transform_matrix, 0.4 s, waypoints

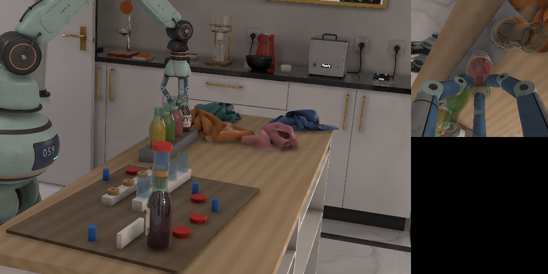R 367 417 169, 0 -1 -100, 99 13 0, 24, tips 0 -20 146, 18 10 147, -18 10 146. Base. Camera 1070 -1643 604, -26 93 -25, 96 29 6
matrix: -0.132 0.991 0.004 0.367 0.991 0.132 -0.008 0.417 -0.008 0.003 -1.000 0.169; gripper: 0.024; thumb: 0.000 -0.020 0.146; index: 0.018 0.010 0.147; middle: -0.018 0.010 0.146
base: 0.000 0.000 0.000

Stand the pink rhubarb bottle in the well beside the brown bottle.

matrix: -0.134 0.991 0.004 0.366 0.991 0.134 -0.009 0.416 -0.009 0.003 -1.000 0.176; gripper: 0.064; thumb: 0.000 -0.045 0.146; index: 0.040 0.023 0.146; middle: -0.042 0.024 0.145
